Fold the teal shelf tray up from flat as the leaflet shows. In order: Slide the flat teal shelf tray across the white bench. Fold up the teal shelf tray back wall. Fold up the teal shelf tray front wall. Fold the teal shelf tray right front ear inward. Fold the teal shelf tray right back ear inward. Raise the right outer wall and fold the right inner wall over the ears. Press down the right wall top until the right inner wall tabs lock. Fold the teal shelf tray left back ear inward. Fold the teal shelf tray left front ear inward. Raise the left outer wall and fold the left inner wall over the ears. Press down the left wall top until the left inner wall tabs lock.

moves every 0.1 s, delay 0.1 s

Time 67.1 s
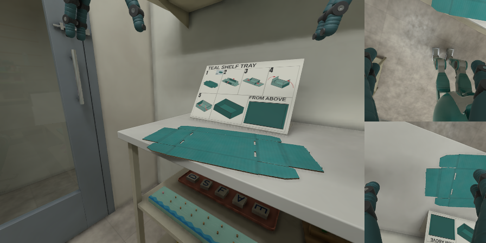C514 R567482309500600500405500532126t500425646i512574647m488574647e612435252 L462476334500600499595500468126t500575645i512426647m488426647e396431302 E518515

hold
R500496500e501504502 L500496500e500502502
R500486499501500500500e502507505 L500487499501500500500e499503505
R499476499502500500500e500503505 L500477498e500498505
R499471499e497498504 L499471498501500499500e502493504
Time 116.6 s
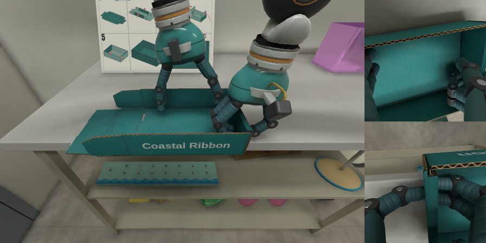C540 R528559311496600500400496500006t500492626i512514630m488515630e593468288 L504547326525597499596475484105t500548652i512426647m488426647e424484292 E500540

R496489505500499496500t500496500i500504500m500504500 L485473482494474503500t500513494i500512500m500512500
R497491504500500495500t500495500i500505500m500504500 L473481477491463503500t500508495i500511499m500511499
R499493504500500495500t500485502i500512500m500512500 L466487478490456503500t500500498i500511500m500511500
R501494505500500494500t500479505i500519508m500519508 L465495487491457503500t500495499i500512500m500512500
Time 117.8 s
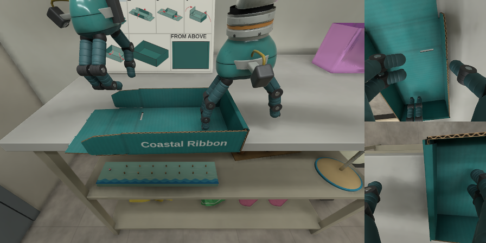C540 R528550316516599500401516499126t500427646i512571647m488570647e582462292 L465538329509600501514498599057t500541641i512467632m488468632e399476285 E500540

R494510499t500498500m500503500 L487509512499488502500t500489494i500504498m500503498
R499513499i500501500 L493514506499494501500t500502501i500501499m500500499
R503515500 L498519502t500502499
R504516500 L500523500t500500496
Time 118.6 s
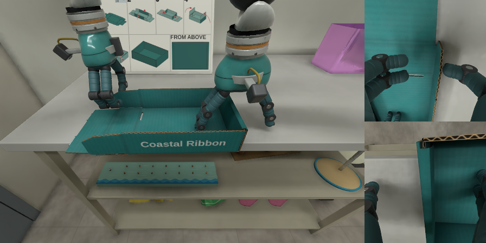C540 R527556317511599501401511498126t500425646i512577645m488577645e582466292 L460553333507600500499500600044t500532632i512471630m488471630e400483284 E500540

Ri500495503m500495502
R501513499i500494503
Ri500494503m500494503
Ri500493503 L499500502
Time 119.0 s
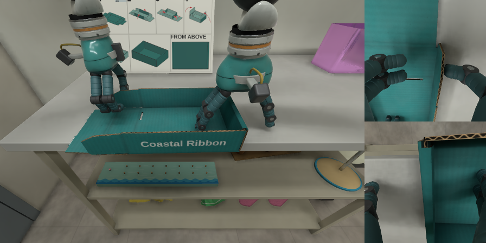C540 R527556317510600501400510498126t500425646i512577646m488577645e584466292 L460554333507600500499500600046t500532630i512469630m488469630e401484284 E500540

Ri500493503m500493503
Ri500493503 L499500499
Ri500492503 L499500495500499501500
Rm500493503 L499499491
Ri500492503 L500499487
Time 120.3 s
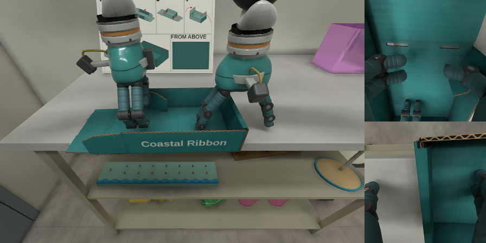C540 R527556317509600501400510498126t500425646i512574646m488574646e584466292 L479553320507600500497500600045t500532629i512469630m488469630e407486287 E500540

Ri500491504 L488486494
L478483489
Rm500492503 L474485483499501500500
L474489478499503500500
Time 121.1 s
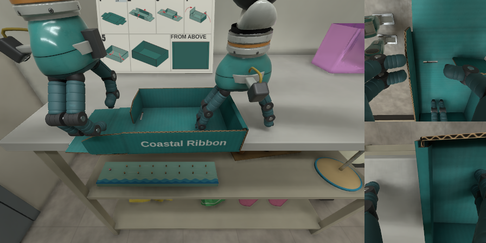C540 R527556317509600501400509498126t500425646i512575647m488574646e583466292 L463544304506600501506499600045t500532629i512469630m488469630e391479279 E500540

Ri500490503 L490520481500514500500
L496525493500513500500
L500522506500513500500
L502511517500513500500
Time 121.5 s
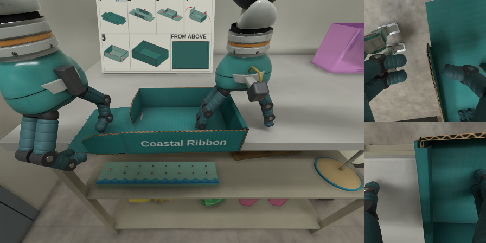C540 R526556317509600501400509498126t500425646i512574646m488574646e583465292 L460552297507600500526498597045t500532629i512469630m488469630e385481274 E500540

Ri500490504 L503502525501511500500
L504498531501508500500
L508497533500505500500
Rm500493504 L513497532
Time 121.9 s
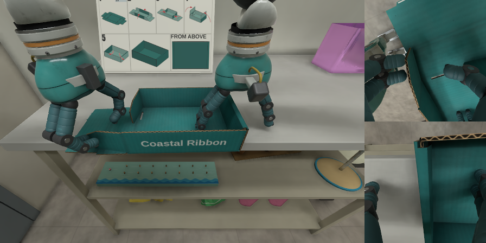C540 R527556317510600501400510498126t500425646i512574646m488574646e583465292 L461553308507600500540497592046t500532629i512469631m488469630e389482277 E500540

Ri500489504 L520498527
Rm500493503 L529499520m500501500
L538501510m500502500
L545502498t500501501
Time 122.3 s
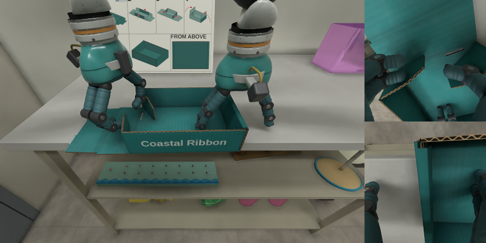C540 R527556317510600501400510498126t500425646i512574647m488574647e583465292 L471552318507600500541497591046t500532629i512469630m488467631e400483284 E500540

L535499494m500503500
Ri500490503 L512493498
L490486504
Ri500489503m500493502 L478480508500500500500
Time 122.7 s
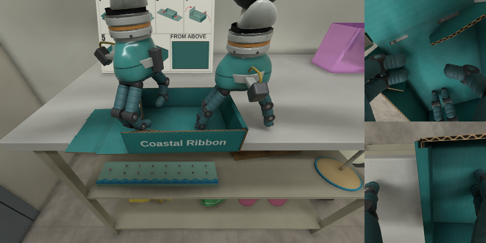C540 R526556317509600501400509498126t500425646i512574647m488574647e583465292 L481550316507600500541497591046t500533630i512469630m488470631e409484288 E500540

L466477510500497500500m500499500e474480492
L450476512499490500500
L445484497502491499500
L453499467507501499500m500499500
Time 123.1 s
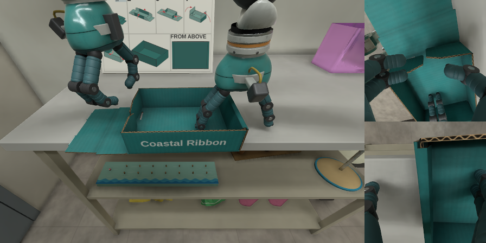C540 R526556317509600501400509498126t500425646i512574646m488574647e583465292 L464540320507600501533496594046t500533630i512469630m488470631e398477284 E500540

Rm500494502 L464512446512510498500
L475520438517515497500
L485526441520518495500
Ri500489504 L498533460519517491500
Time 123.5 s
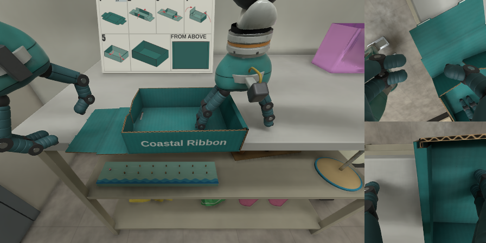C540 R526556317509600501400510498126t500425646i512574646m488574646e583465292 L450546297512597521547475585047t500533630i512469630m488469631e375475265 E500540

L506538480516514489500
L508539492513511490500
L507533496511509491500e495521479
Ri500489505m500494503 L504519499
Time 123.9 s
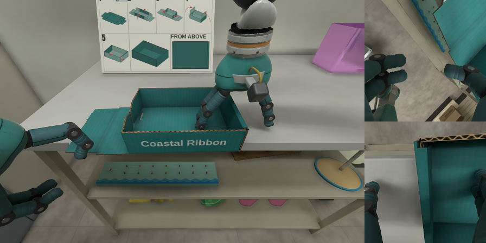C540 R526556317510600501400510498126t500425646i512574646m488574646e583465292 L453561288532587539556450566047t500533630i512469630m488469631e366484248 E500540

L501506501
L500501502500500500500
hold
L500505502
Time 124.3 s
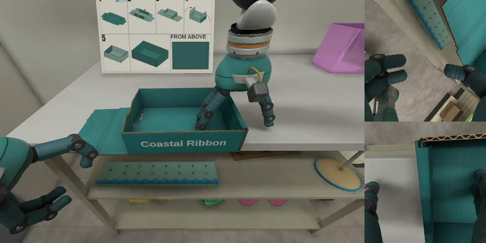C540 R527556317510600501400510498126t500425646i512575647m488574647e583465292 L453564288536584541556446563047t500533630i512469630m488469631e366487245 E500540

L501520502
L502534502
Rm500494502 L502541502e508534491
Ri500488503 L503539503501500500500e508536486
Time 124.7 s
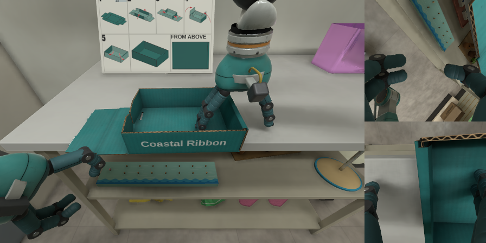C540 R527556317509600501400510498126t500425646i512574647m488574647e583465292 L454574288536584541556446563047t500533630i512469630m488469631e367493245 E500540

L502528506e507527488
L500516512500500500500e506514497
L499507521e505502509
L499499526499501500500
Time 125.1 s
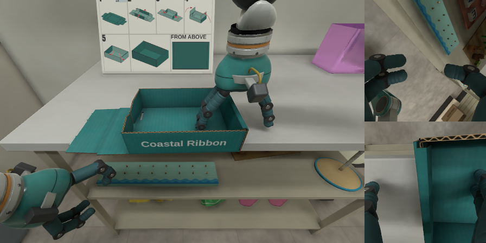C540 R526556317510600501400510498126t500425646i512574646m488573647e583465292 L455584292536584541555445563047t500533630i512469630m488469631e371504241 E500540

L497488518499505501500
L496480508499509502500
L497477503498512502500
L498477503496513503500t500500499
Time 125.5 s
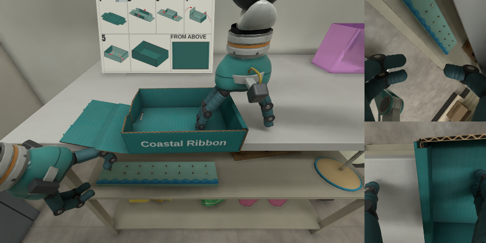C540 R526556317510600501400510498126t500425646i512574646m488574647e583465292 L453579298538585537562447558046t500532630i512469630m488469631e371498248 E500540

Rm500495502 L499477503496514503500
L501476504497515503500
L503474506498515502500e502468516
L505472509499516501500e503469515
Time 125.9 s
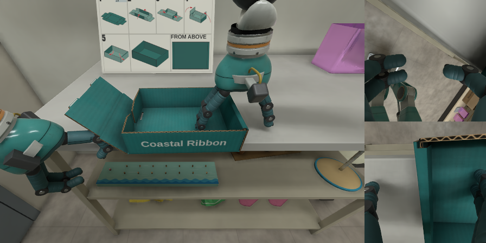C540 R526556317510600501400510498126t500425646i512574646m488574647e583465292 L453568299541588525576453545045t500531629i512469630m488469631e370484254 E500540

L505469514500517500500e505471514
Ri500488505 L507466520499518500500
L514463527499517501500
L521465530499516502500
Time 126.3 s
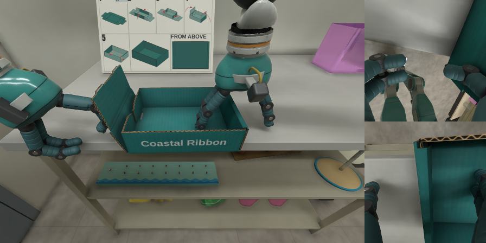C540 R527556317510600501400510498126t500425646i512574647m488574647e583465292 L456554305545588514585453524045t500531629i512469630m488469631e372471261 E500540

Ri500488504 L524477528499515503500t500502501
L524488526499512503500
L524496526499509502500
L524500526500507502500
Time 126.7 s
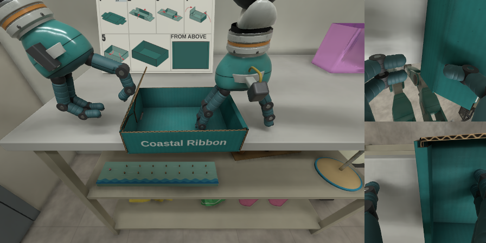C540 R527556317510600501400510498126t500425646i512574647m488574647e583465292 L466544317544590504590456507046t500532629i512469630m488469631e381469272 E500540

L522507524
L519513522
L514520519
Rm500496501 L509523514500500501500
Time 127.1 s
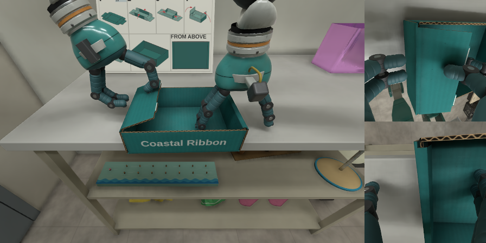C540 R526556317510600501400510498126t500425646i512574647m488574647e583465292 L475547326543590502590457502046t500532629i512469630m488469631e392472281 E500540

L502523508500500502500
L497520503500499504500
L495516502500499509500t500500501
L494513501499500514500
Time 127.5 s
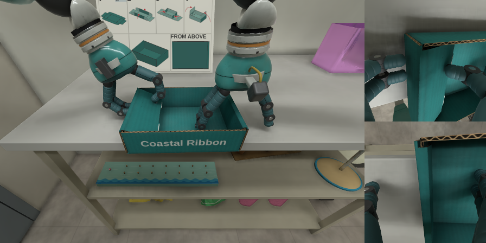C540 R527556317510600501400510498126t500425646i512574647m488574646e583465292 L476555329539592502592461503048t500534629i512469630m488469631e397477284 E500540

L494510501499500518500t500499501e522488513
L494507501499499518500t500500501i500505500m500505500e524487513
L497505502500499515500
Ri500487504m500495502 L500505501500500511500t500499500i500505500m500505500
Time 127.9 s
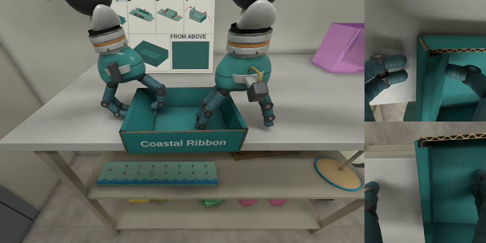C540 R526556317510600501400510498126t500425646i512575646m488574646e583465292 L473558329516599501599484503047t500535630i512471630m488471631e405473288 E500540

L501504501i500505500m500505500
Li500505500m500505500
Li500505500m500505500
Li500505500m500505500
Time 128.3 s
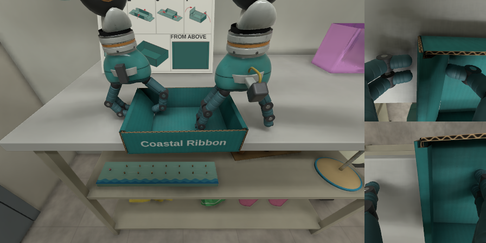C540 R526556317510600501400510498126t500425646i512574646m488574646e583465292 L473559329509600501600491503041t500535630i512477630m488477631e410472291 E500540

Li500505500m500505500
Li500505500m500505500
Li500505500m500505500
Li500505500m500505500
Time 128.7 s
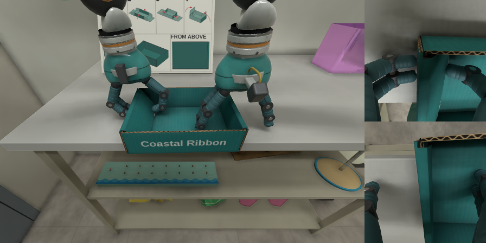C540 R526556317510600501400510498126t500425646i512574646m488574646e583465292 L473559329509600501600491503035t500534630i512482630m488482631e410472291 E500540

L500502501500500501500t500498500i500501499m500501499
Ri500487505m500496503 L500502501500500502500t500490498i500505497m500506497
R504510498 L500503501499500502500t500482494i500510494m500511494
R504502498 L500503502499500502500t500480492i500513493m500514492
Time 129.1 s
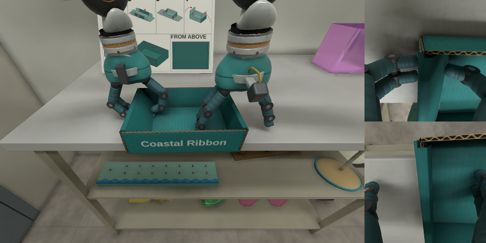C540 R527556317510600501400510498126t500425646i512574647m488574647e583465292 L473560329508600501600492503029t500531630i512485630m488485630e411472291 E500540

R503491499 L500502501500500502500t500486494
R503478499m500496501 Lt500483492i500516494m500517493
R499469501i500499500m500500499
R495468505500499501500i500508497m500503498 L498502500t500482491i500517493m500518492
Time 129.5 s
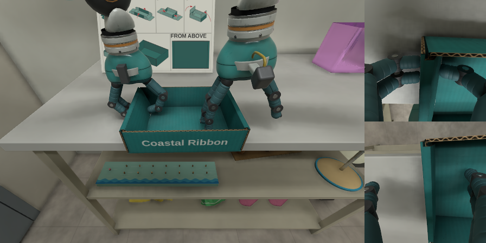C540 R528549316515599501401515499124t500425646i512563651m488570649e582462292 L473559328506600501600494503020t500526629i512489629m488488630e411472291 E500540

R492473509499499506500i500511496m500504498
R489479511499499509500 L499503500
R482486509499500510500 Lt500481490i500516492m500516491
R471494502500502510500e493501503 L499502499
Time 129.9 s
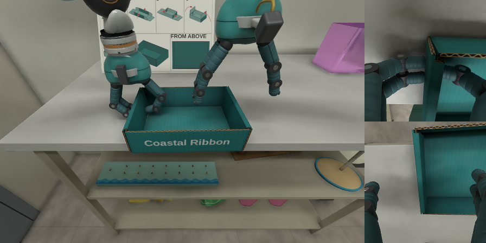C540 R523537320506600500400506498126t500425646i512572647m488573647e584456291 L472560329505600501600494503009t500521628i512495628m488495629e411472291 E500540

R462500495500504510500e486504505 Lt500484493i500513494m500514493
R457501490499506509500e482507506 Lt500484493i500513494m500514493
R458504488499507509500e483509505 L500501500
R464511487498506510500e489514504 Lt500484491i500514491m500515491
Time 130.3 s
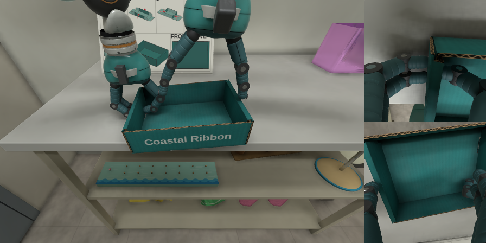C540 R506537318492600500400492505126t500425646i512573647m488573647e579458293 L472560329505600501600495503004t500518628i512497630m488497630e411472291 E500540

R472515488498506511500e496517502
R479518491498506510500e499518501
R485516494499504507500
R493509497
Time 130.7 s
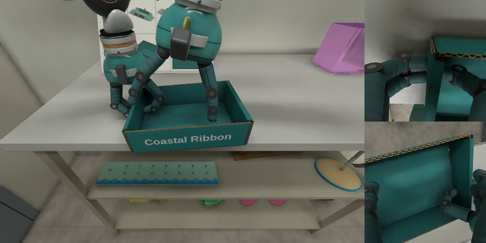C540 R494543313478597499403478514126t500425646i512573647m488574647e576464294 L472560329505600501600495503004t500518629i512497630m488497630e411472291 E500540

R499503499500500501500
hold
hold
R503502502 Lt500485492i500513492m500513491
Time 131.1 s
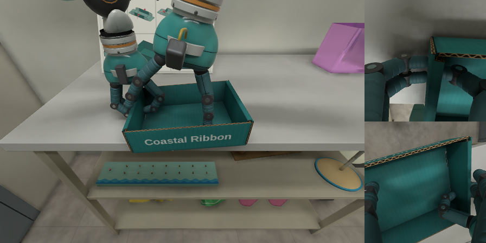C540 R493544313476597499404476514126t500425646i512573647m488574647e576466294 L472560329505600501600495503004t500518629i512497630m488497630e411472291 E500540

R505504503 Lt500488494i500511493m500511493
R505505502 Lt500490495i500509494m500510494
R502506501500501500500 Lt500492496i500508495m500509495
R501506500 Lt500492497i500507496m500508496
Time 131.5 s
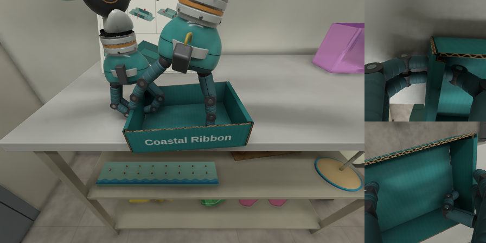C540 R495545314476597499404476514126t500425646i512573647m488574647e577466294 L472560329505600501600495503004t500518629i512497630m488497630e411472291 E500540

R500506500 Lt500493497m500507496
R501508500 Lt500493497i500506497
R503509500500500499500 Lt500493497
R505511500500500497500 Lm500506496
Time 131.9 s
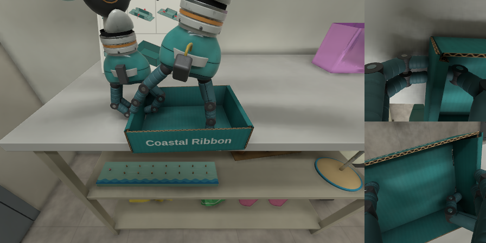C540 R495548314476597500404476515126t500425646i512575646m488574647e577468294 L472560329505600501600495503005t500519629i512498630m488498630e411472291 E500540

R507514500499500496500 Lt500494497
R508517501499500494500i500495502 Li500505497
R509519501499501493500i500491504m500492504 Lm500506497
R508519501499501492500i500488505m500487506
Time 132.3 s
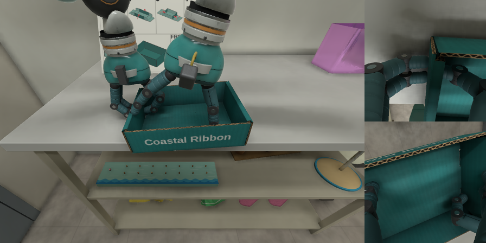C540 R497551314476597500404477513126t500425646i512583642m488585642e577469294 L472560329505600501600495503005t500519629i512498630m488498630e411472291 E500540

R507520501i500484507m500483507
R505519500498502491500i500480509m500479509
R504517500t500500499i500477510m500475510
Ri500474511m500472511
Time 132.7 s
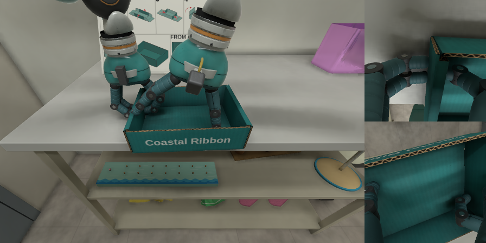C540 R498552314475597501404475512126t500425646i512587640m488588640e579471293 L472560329505600501600495503005t500520630i512498629m488498630e411473291 E500540

Ri500471511m500469511
Ri500469511m500467511
Ri500467511m500465511
R506518500498502487500i500466511m500464511
